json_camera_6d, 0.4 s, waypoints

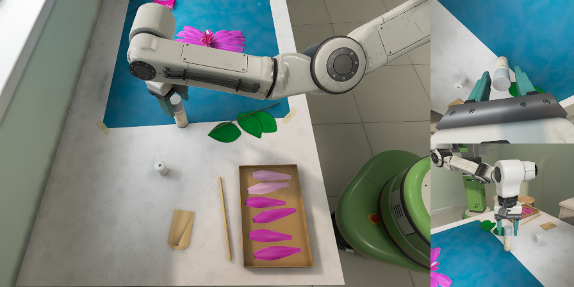R -102 -105 688, 5 47 88, 54 -76 37, 52. Camera 651, -5 -47 -88
{"arm": {"position": [-0.102, -0.105, 0.688], "rotation": [-0.840, -0.456, 0.294, 0.540, -0.756, 0.370], "gripper": 0.052}}

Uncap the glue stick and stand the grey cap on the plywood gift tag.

{"arm": {"position": [-0.102, -0.093, 0.709], "rotation": [-0.840, -0.456, 0.293, 0.539, -0.755, 0.372], "gripper": 0.052}}
